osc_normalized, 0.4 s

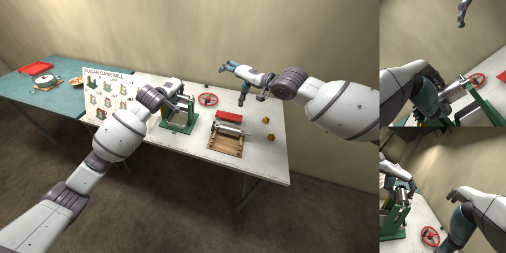R 781 -189 261, 44 30 -84, 71 46 54, 119, tips 22 -35 139, 30 150 140, 6 151 141. L 820 62 185, 51 -11 -85, -79 32 -52, 43, tips 22 -21 153, 30 -84 154, 6 -85 154. Base. Head 0 48. Camera 175 0 660, 67 0 -74, 0 -100 0

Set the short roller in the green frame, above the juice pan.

[0.000, 0.000, 0.000, 0.000, 0.000, 0.000, -1.00, 0.000, 0.000, 0.000, 0.000, 0.000, 0.000, 0.000, 0.000, 0.000, 0.000, -0.007, -0.067, -0.080, 0.030, 0.001, 0.53, 0.000, 0.000, 0.000, 0.000, 0.000, 0.000, 0.000, 0.000, 0.000, 0.000, 0.000, 0.000, 0.000, 0.000]
